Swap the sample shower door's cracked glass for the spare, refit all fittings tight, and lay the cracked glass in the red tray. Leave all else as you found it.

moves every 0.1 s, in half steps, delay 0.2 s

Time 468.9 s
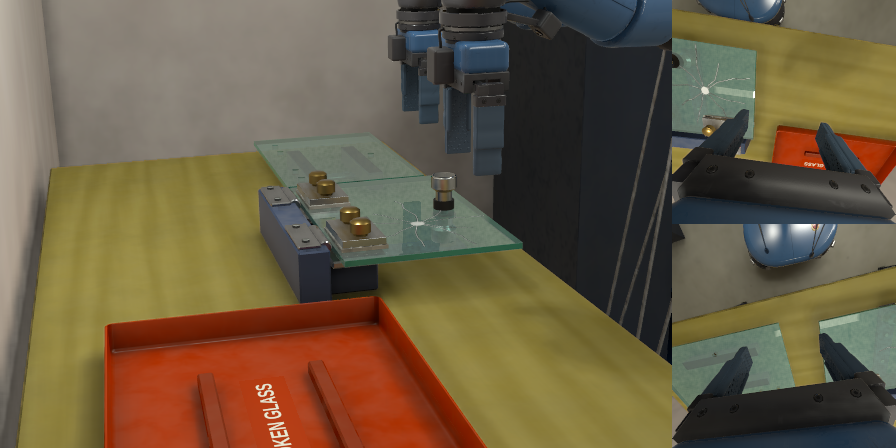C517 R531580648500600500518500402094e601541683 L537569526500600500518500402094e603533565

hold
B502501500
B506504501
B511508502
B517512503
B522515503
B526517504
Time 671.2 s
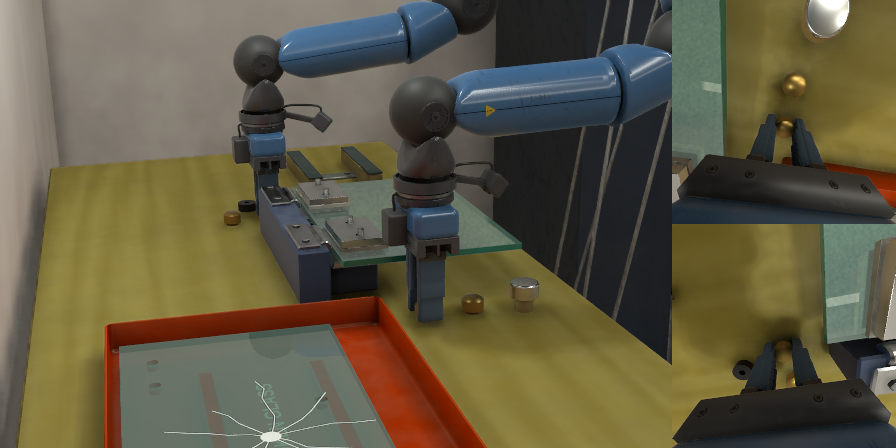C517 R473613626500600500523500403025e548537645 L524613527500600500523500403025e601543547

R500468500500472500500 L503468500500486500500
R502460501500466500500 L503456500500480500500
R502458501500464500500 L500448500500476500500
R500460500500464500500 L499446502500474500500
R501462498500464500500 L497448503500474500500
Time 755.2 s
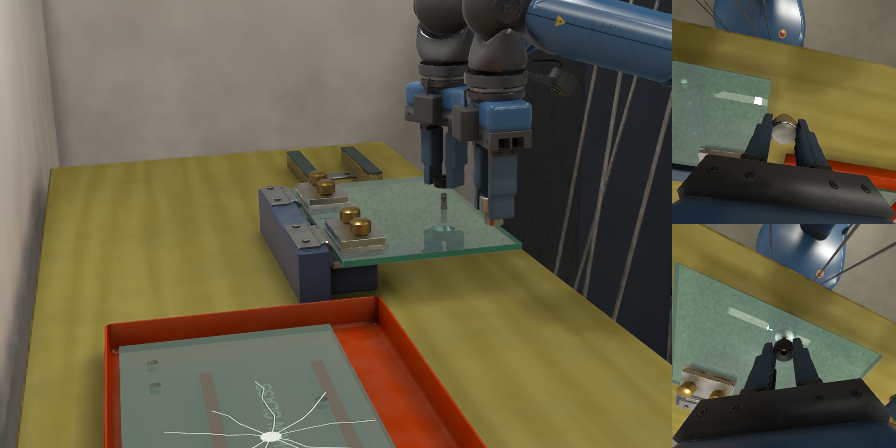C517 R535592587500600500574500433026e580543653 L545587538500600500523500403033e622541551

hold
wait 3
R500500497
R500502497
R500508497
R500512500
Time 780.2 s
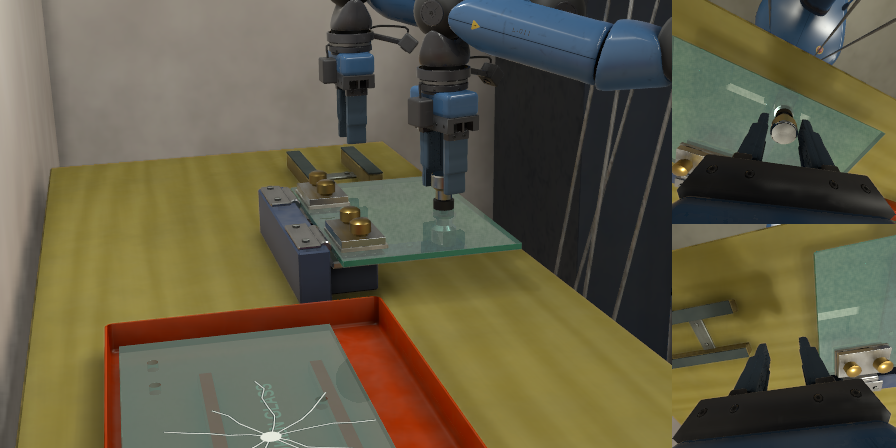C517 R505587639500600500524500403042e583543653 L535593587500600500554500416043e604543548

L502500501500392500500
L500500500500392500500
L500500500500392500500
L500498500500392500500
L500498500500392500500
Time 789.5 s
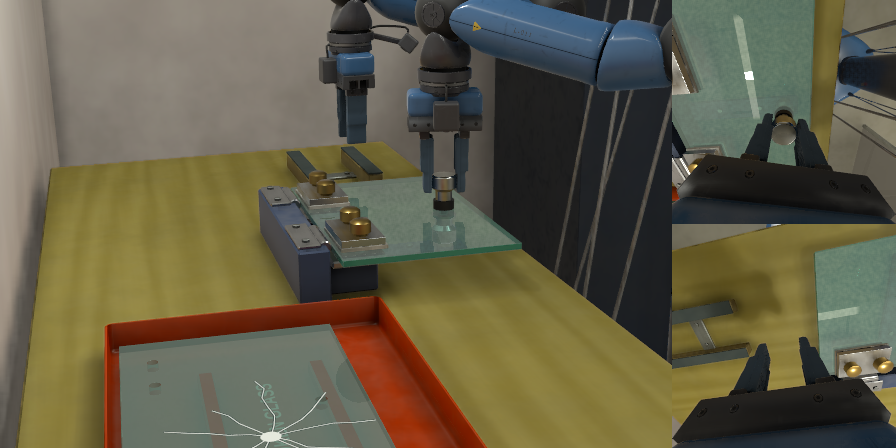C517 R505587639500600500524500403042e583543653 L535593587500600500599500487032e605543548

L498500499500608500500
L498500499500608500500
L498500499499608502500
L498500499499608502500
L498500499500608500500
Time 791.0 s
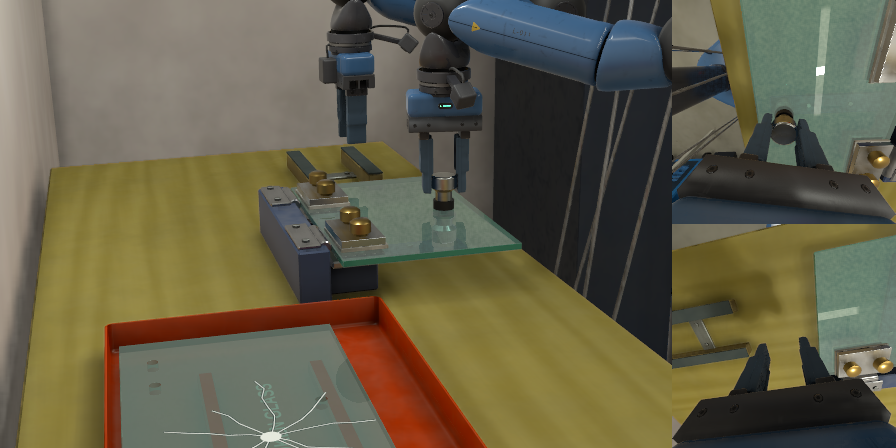C517 R505587639500600500524500403042e583543653 L535593587500600500402500521034e604543548

L500500500500526500500
hold
hold
L500500500500504500516
hold
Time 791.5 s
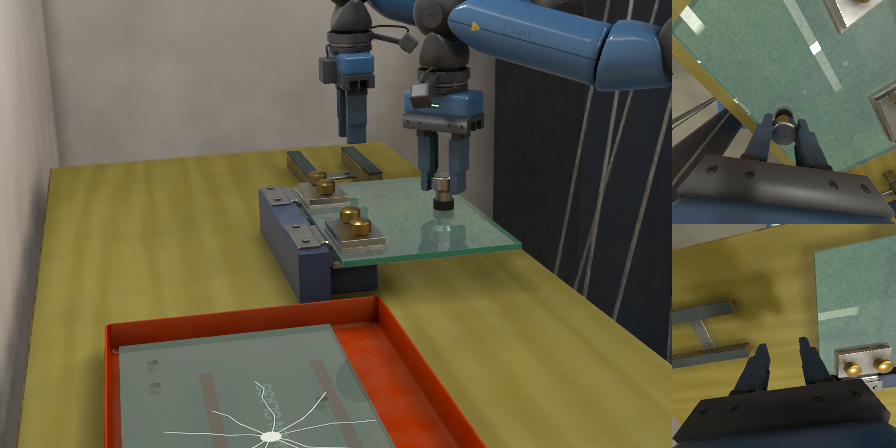C517 R505587639500600500524500403042e583543653 L535593587500600500417500556033e604543548

hold
hold
hold
hold
hold
hold
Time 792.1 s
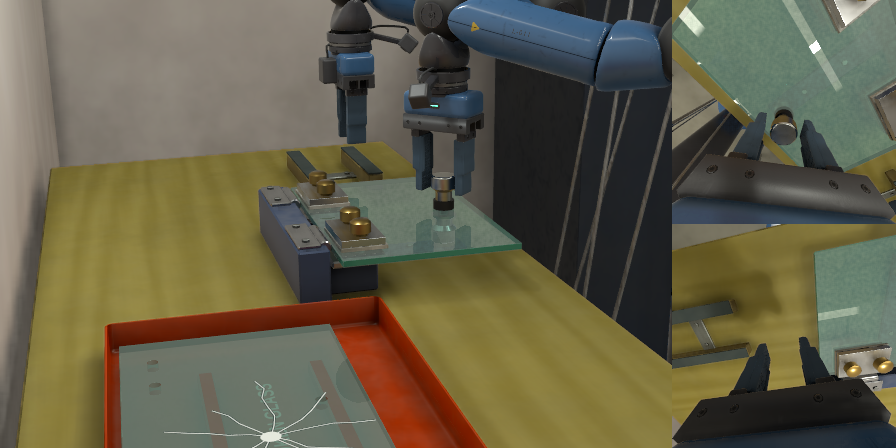C517 R505587639500600500524500403042e583543653 L535593587500600500418500558049e604543548

R500498500 L500486500500498500500
R500494500 L500470500500492500500
R500490500500502500500 L501450496500486500500
R502486501 L503438490500482500540
R503482503500502500500 L504446475500480500540
R505480504 L506462458500478500540
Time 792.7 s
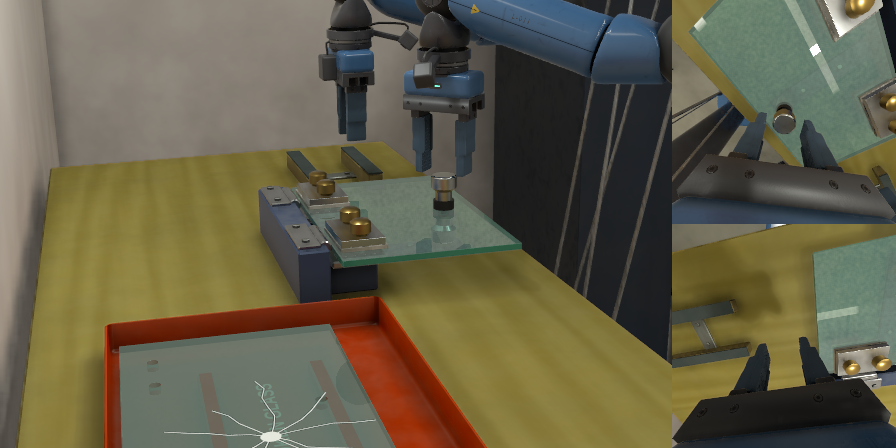C517 R505585639500600500523500403042e582543653 L535585586500600500414500551049e604543548

R506480505501502498500 L509480435500478500540
R508482506500502500540 L509492415500478500540
R512484507500502500540 L511498406500476500500
R514486508500502500540 L513500405498474499500
R516490513500502500540 L512502402497474500500
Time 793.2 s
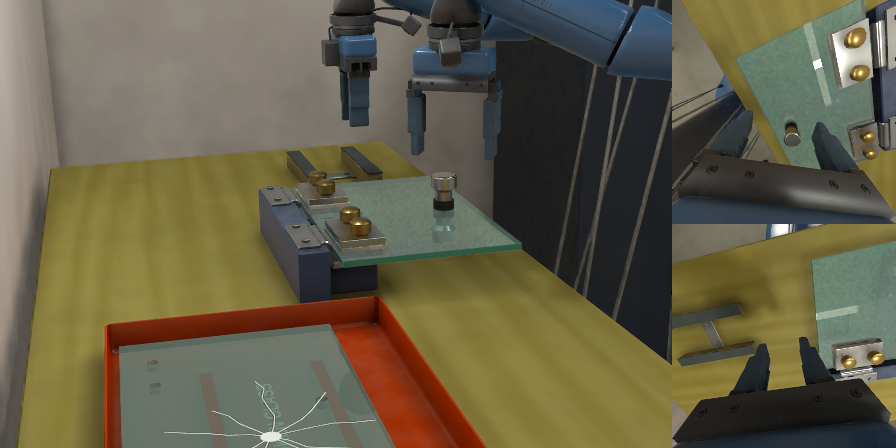C517 R507580640500600500521500402042e583543653 L537577569500600501405500532088e609542546

R516492515500502500540 L512500402497476500500
R517496517500502500533 L511500404497476500500
R517498514500502500500 L511500404499476502500
R514498511501502498500 L511502406500476500500
R511498509501502498500 L511502414498478499500
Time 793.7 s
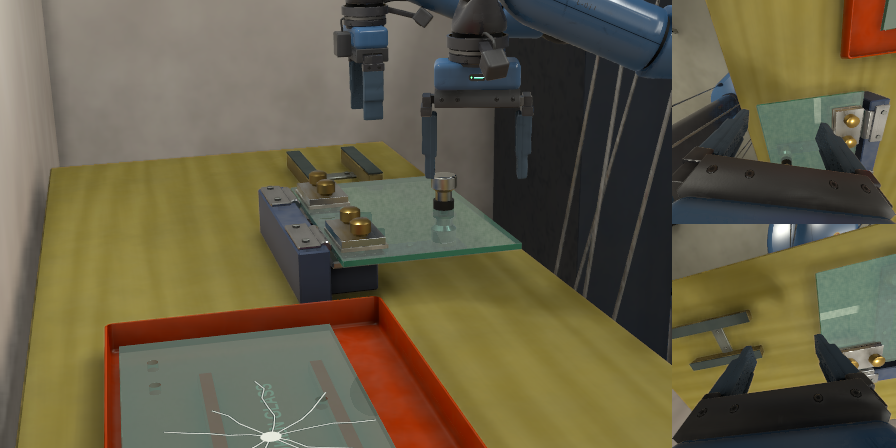C517 R511578644500600500519500402085e587542654 L541577542500600501400500508094e617542548

R508500506 L506500435497484500500
R505500504 L503500458497490500500
L501500480
hold
hold
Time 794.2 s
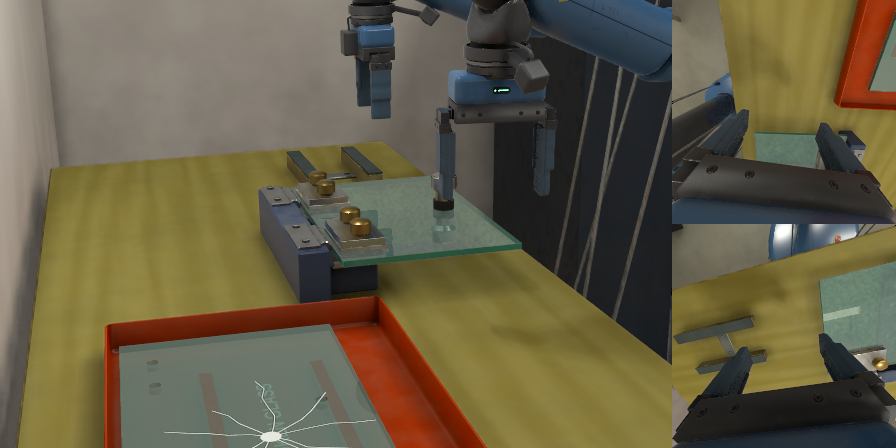C517 R514577646500600500518500402094e590542654 L543578524500600500400500492094e614542552

R500500500
hold
hold
hold
L500500500
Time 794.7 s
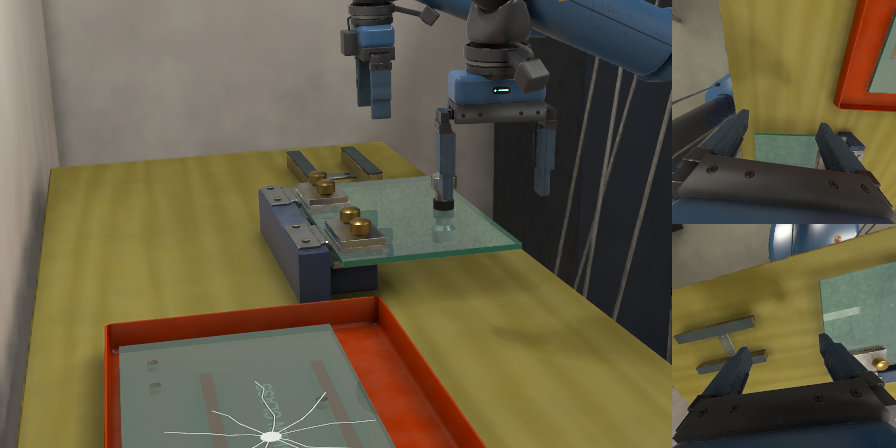C517 R514578646500600500518500402094e590542654 L543578524500600500400500492094e614542552

hold
hold
hold
hold
hold
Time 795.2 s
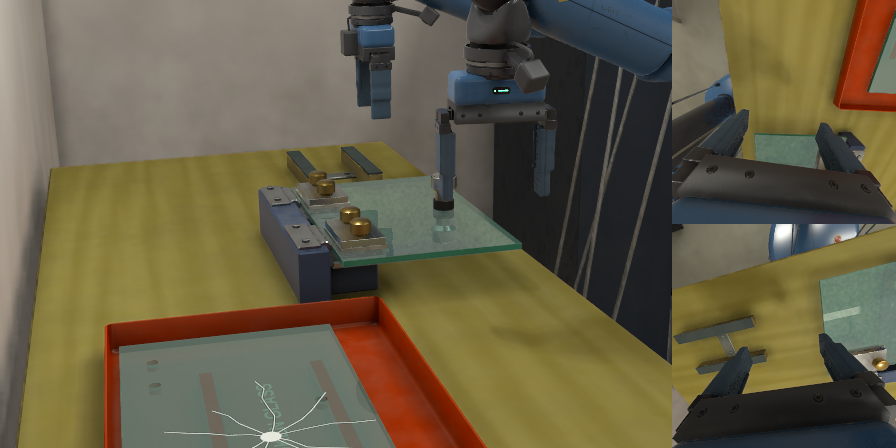C517 R514578646500600500518500402094e589542654 L543578524500600500400500492094e614542552

done
